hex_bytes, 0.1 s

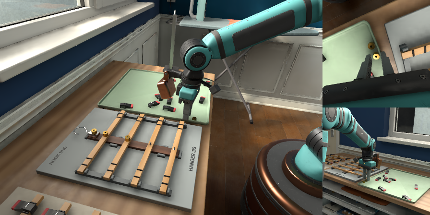R 113 441 634, 0 100 0, -37 0 -93, 24. Base. Camera 467, 2 55 84, 100 -4 0

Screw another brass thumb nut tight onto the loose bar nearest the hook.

804804807800800800FFF800800800
